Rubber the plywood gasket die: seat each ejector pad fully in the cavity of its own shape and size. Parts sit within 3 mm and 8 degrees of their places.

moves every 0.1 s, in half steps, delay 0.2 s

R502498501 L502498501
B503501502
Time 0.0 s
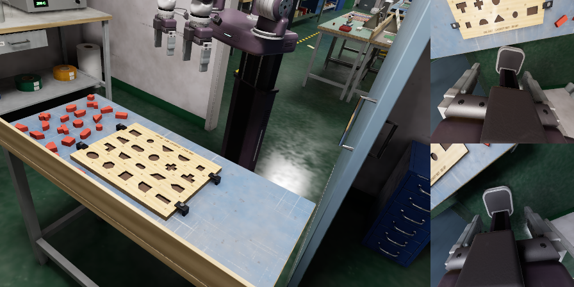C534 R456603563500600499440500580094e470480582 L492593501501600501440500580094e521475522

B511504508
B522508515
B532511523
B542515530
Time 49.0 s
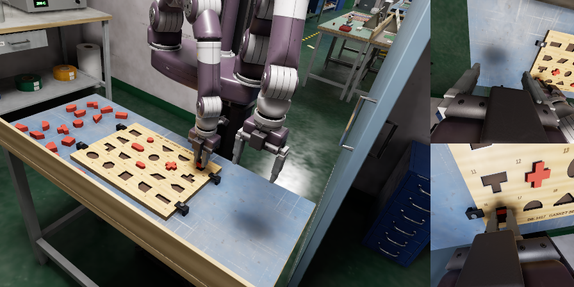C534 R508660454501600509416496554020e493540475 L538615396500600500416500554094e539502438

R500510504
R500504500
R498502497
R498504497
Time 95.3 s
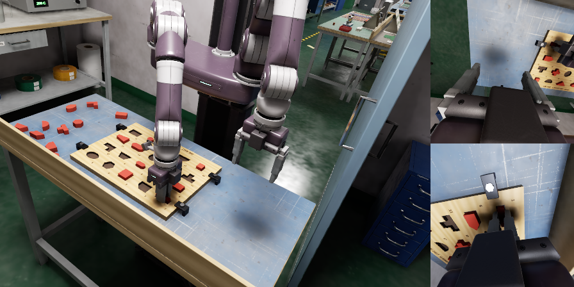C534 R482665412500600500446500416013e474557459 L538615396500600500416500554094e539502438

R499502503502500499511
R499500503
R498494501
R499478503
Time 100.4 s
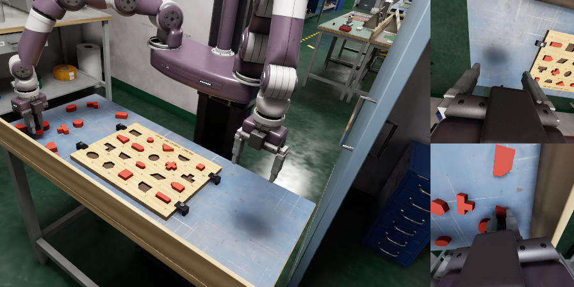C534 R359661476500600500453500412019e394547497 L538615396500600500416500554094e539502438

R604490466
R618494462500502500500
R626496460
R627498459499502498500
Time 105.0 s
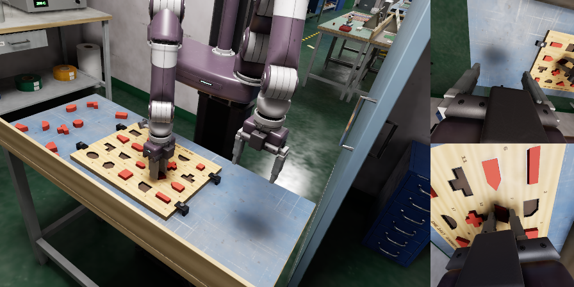C534 R474662437500600500445500416031e470540463 L538615396500600500416500554094e539502438

R421490540500512500500
R400494550500514500500
R384496560500514500503
R377498564501516502500
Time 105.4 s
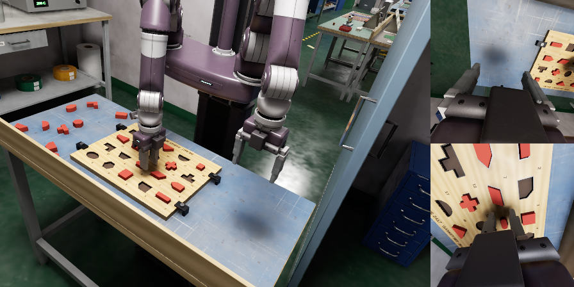C534 R463658442500600500441500420031e462535464 L538615396500600500416500554094e539502438

R377498564501516502500
R376500562500516500500
R375498561500516500500
R376498562500516500500
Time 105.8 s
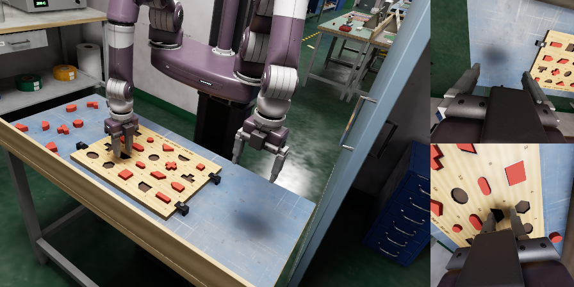C534 R438658454500600500432500426034e441532468 L538615396500600500416500554094e539502438

R377500564501516502500
R375500564501516502500
R374500562501516502503
R374498562500516500500
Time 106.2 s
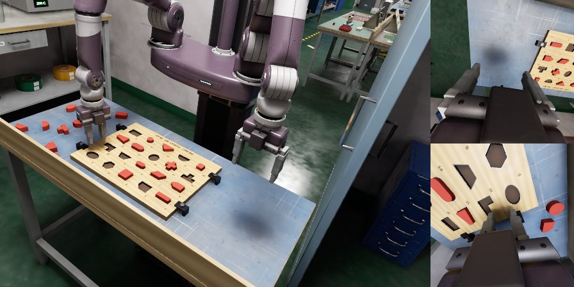C534 R412658467500600500424500435034e419532479 L538615396500600500416500554094e539502438

R374498562501516502500
R375500564501516502500
R378502561501516502500
R392504553499514503500
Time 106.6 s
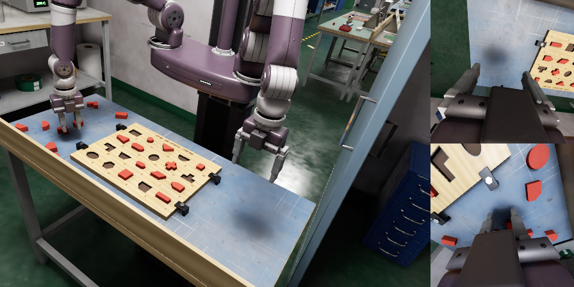C534 R386658480501600500417501444037e402534493 L538615396500600500416500554094e539502438

R411506543499512503500
R441510530501508502500
R464510518501506502500
R484506508
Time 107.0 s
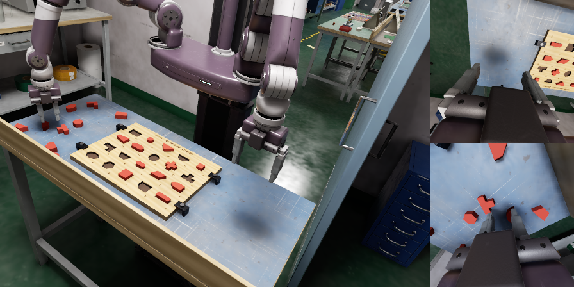C534 R363659491501600499412500453037e392540505 L537615396500600500416500554094e539502438

hold
R501498502501500502500
hold
hold
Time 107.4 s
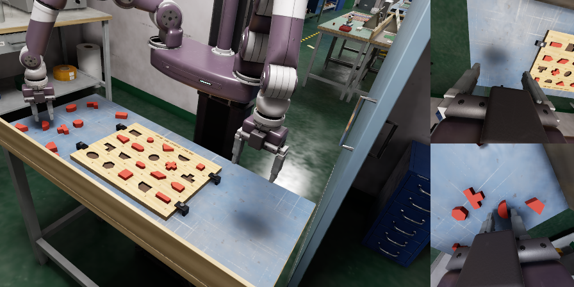C534 R358660493501600500411500455037e390543507 L538615396500600500416500554094e539502438

hold
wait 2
R503500501
hold
R503498501
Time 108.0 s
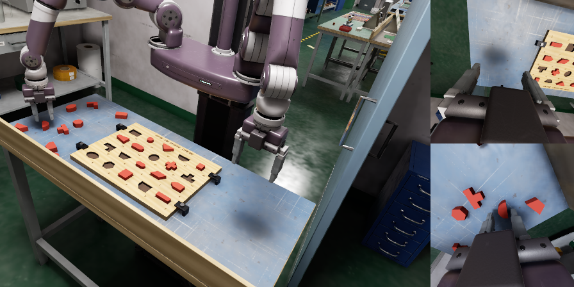C534 R358660493500600500411500455037e390543507 L538615396500600500416500554094e539502438

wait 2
R500512500500502500500
R500526500500504500500
R500530500
R501528502500502500492
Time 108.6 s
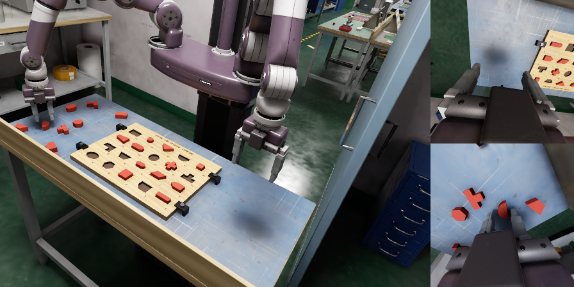C534 R359661493500600500410500455037e390544507 L538615396500600500416500554094e539502438

R501518502
R503508501498500501469
R500500500
hold
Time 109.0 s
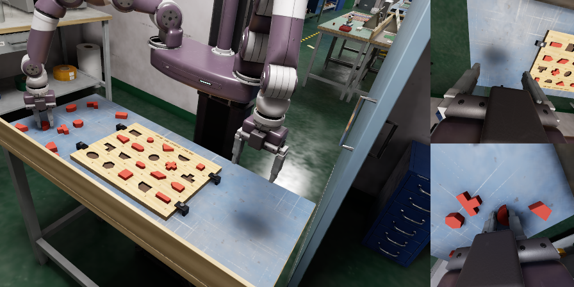C534 R358667493501600500410501457029e389549506 L538615396500600500416500554094e539502438

hold
R501496502
R501478502
R503458501
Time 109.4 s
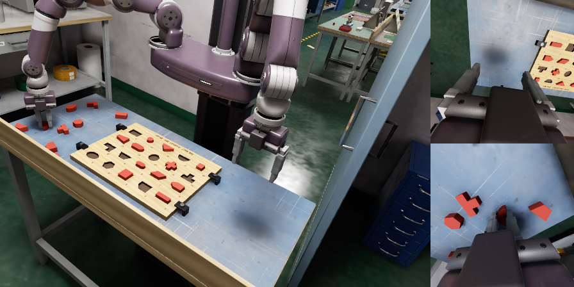C534 R358668493500600500410500457020e389549507 L538615396500600500416500554094e539502438

R516454499502508499500
R534460493502520499500
R558472488500536500500
R584480483500550500500
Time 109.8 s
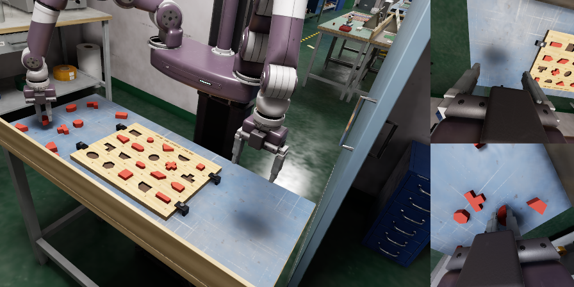C534 R360660492500600500408500461020e390543507 L538615396500600500416500554094e539502438

R608490480500562500500
R623494475500568500500
R631496476502570499500
R631498476501570497500
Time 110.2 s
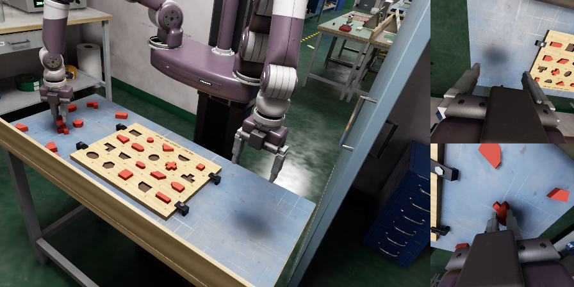C534 R379657488499600500400499498020e397534501 L538615396500600500416500554094e539502438

R626498476499566498500
R620498477500564500500e585496462 Le498500497
R620500477502566499500
R624498473499568498500
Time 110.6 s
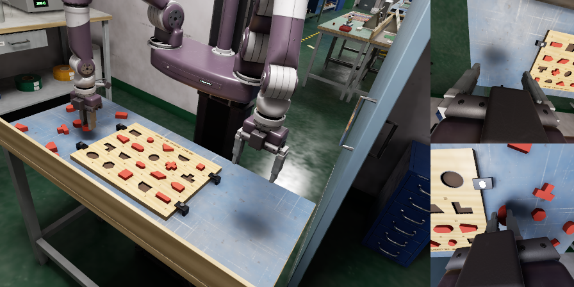C534 R406657483499600500411499546020e409530490 L538615396500600500416500554094e539502438

R629496472499570498500
R629498472499570498500
R629498472499570498500
R628498470499570498500
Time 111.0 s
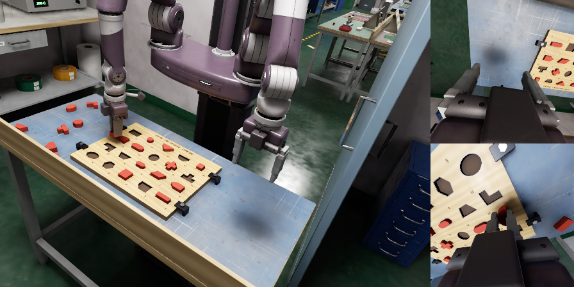C534 R432657478499600501444499583020e433530485 L538615396500600500416500554094e539502438

R628498470498570497500
R629498472498570497500
R630498471499570498500
R630500471499570498500
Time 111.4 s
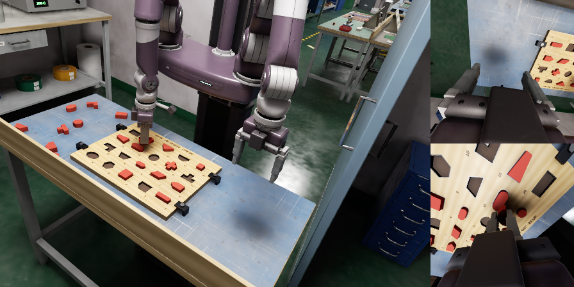C534 R459657472499600501491499600020e457531480 L538615396500600500416500554094e539502437

R617504472494564494500
R598508477489556490500
R572508484488542489500
R545510489489528490500
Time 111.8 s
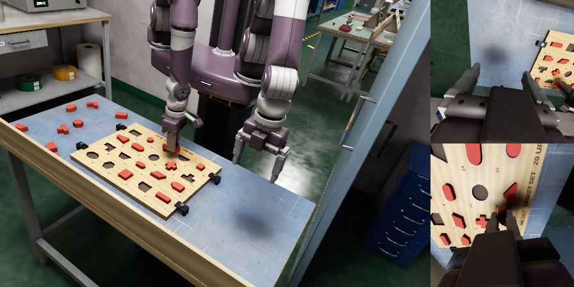C534 R481658467499600500534501594020e479531476 L538616396500600500416500554094e539502437

R522506494493514493500
R508502497
hold
hold
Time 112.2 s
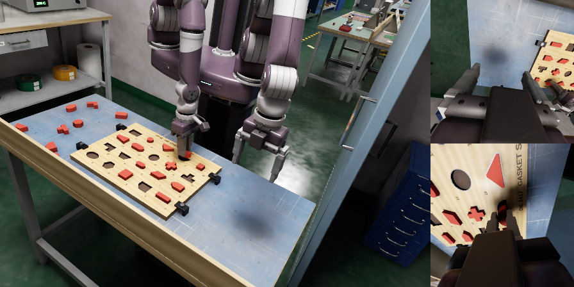C534 R492660464505600492555504584020e483535483 L538615396500600500416500554094e539502438

hold
hold
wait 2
R498500504
hold
